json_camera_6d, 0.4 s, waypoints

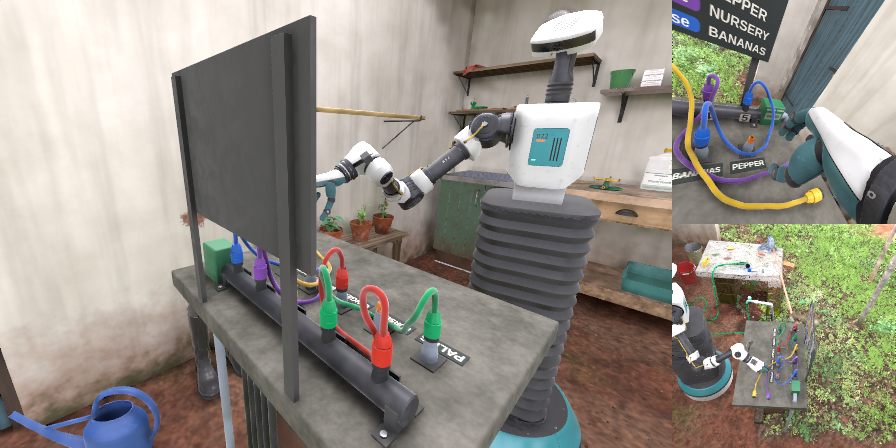R -66 -30 826, -26 96 -4, -94 -26 -23, 46, tips 15 16 124, 24 78 125, 6 78 125, -10 40 66, -21 39 60. Base. Camera 358, 2 -96 -29
{"arm": {"position": [-0.066, -0.030, 0.826], "rotation": [0.228, 0.025, -0.973, -0.938, -0.263, -0.226], "gripper": 0.046, "thumb": [0.015, 0.016, 0.124], "index": [0.024, 0.078, 0.125], "middle": [0.006, 0.078, 0.125], "ring": [-0.010, 0.040, 0.066], "little": [-0.021, 0.039, 0.060]}, "base": [0.000, 0.000, 0.000]}

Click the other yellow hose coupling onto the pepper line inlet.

{"arm": {"position": [-0.084, -0.022, 0.884], "rotation": [0.381, 0.424, -0.822, -0.869, -0.141, -0.475], "gripper": 0.046, "thumb": [0.015, 0.016, 0.124], "index": [0.024, 0.078, 0.125], "middle": [0.006, 0.078, 0.125], "ring": [-0.010, 0.040, 0.066], "little": [-0.021, 0.039, 0.060]}, "base": [0.000, 0.000, 0.000]}
